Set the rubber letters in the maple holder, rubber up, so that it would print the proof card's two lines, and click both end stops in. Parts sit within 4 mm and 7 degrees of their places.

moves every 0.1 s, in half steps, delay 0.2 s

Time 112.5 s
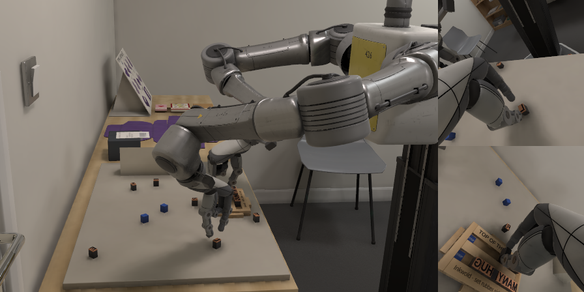C519 R506632557498598517401500489004t516536634i517565636m507547574r489544566e502560631 L502634498500600500435500424010t515468635i516431636m507453580r490457572e548549437

R503512505 L504526501e492514508
R501512504 L501518502
R501512504
R503508505
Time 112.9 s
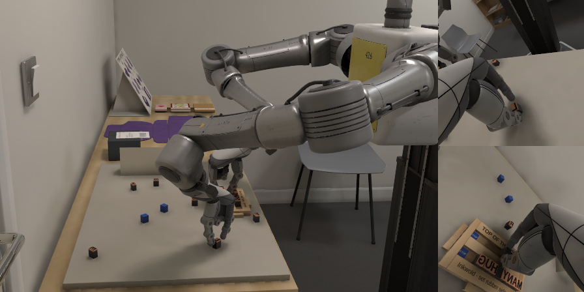C519 R506635557499598518401500490004t516536634i517565636m507547574r489544566e502562631 L503639498500600500435500424012t515470635i517430636m507453580r490457572e548551437

R503504503
R501502502
R501502502
hold
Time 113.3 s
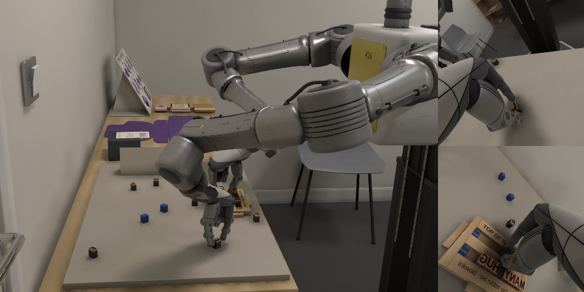C519 R506637557499598518401500490004t516536634i517565636m507547574r489544566e502563631 L503639498500600500435500424012t515470635i517430636m507453580r490457572e548551437

hold
Rt500502499i500498499 Lt501495500i500504500
Rt500499500i500499500 Lt501493500i500506500
Ri500501500 Li500506500
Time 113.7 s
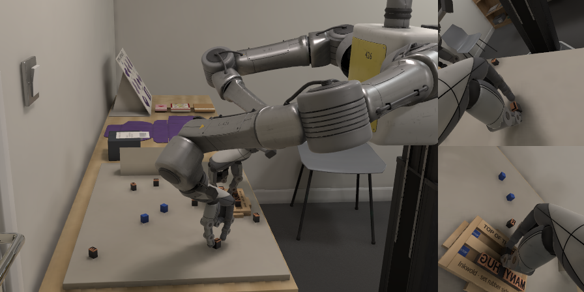C519 R506637557498598517401500490004t516536634i517565636m507547574r489544566e502563631 L502639498500600500435500424010t515469635i517431636m507453580r490457572e548551437

Lt501494500i501506500
Rt500499500i500502500 Lt501496499i501504499r500500499
Ri500502500 Lt501495498i501505498m500500498r500500497
Rt500498500i500503500 Lm500500497
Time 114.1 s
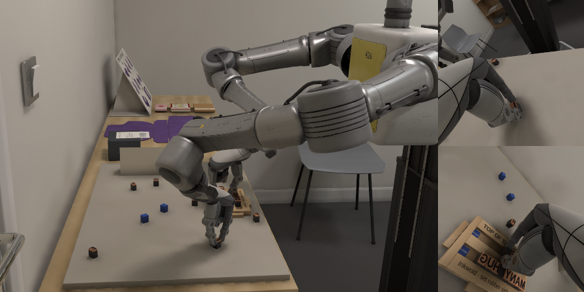C519 R506637557498598517401500490006t516534634i517565635m507547574r489544566e502563632 L503639498500600500435500424004t516464635i517435636m507453580r490457571e548551437

Ri499504500 Lm500500496r500500497
R502490500 L501490502m500500497r500499497
R502476500i499503501 L503476503
R501450502m500500501r500500501 L503460511500490500500
